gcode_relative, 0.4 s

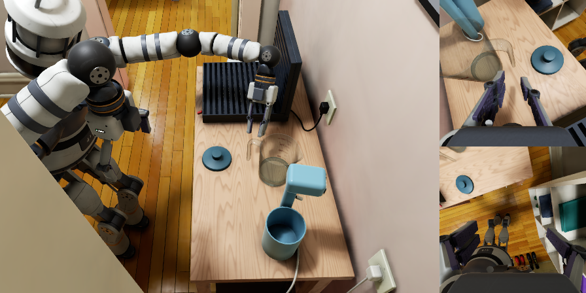R 368 -172 1111, 0 0 -100, 0 -100 0, 120. L 582 192 850, 3 -60 -80, -98 15 -14, 31. Camera 667 -494 1654, -18 58 -80, 96 29 0

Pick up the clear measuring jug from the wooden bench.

T1 G91 G1 X0.0 Y-0.1 Z0.0
T2 G91 G1 X1.3 Y-0.8 Z-3.2 A-0.1 B-0.8 C-1.0 S30.6
